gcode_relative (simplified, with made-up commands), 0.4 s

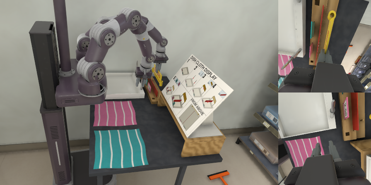R 385 31 143, -7 23 -97, 99 -9 -9, 30. L 568 191 155, 1 0 -100, 100 -9 1, 3. Base. Camera 3 -1037 767, 29 81 -52, 96 -28 9

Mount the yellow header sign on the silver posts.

T2 G91 G1 X-60.2 Y23.5 Z53.0 A0.0 B0.0 C0.0 S0.0
